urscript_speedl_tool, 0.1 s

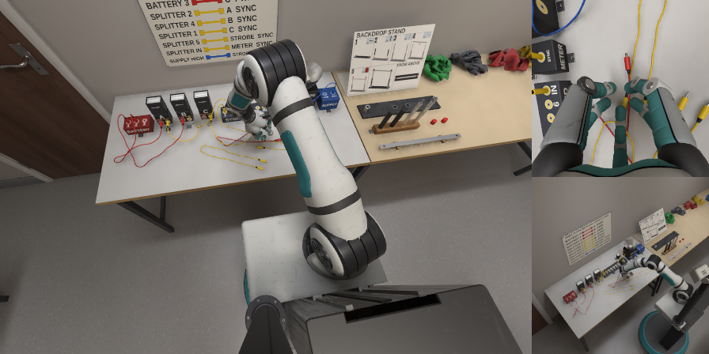R -2 820 645, 41 88 22, -70 46 -55, 31, tips 0 -24 147, 23 -7 147, 14 19 146, -14 19 147, -23 -7 147. Base. Camera 1659, 0 90 44, 100 0 0

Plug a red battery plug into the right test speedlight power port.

speedl(in_tool([0.048, -0.090, 0.108, -0.86, 0.09, 0.79]), a=5)
rq_move(205)
set_thumb([0.000, 0.000, 0.000])
set_index([0.000, 0.000, 0.000])
set_middle([0.000, 0.000, 0.000])
set_ring([0.000, 0.000, 0.000])
set_little([0.000, 0.000, 0.000])
set_base([0.000, 0.000, 0.00])
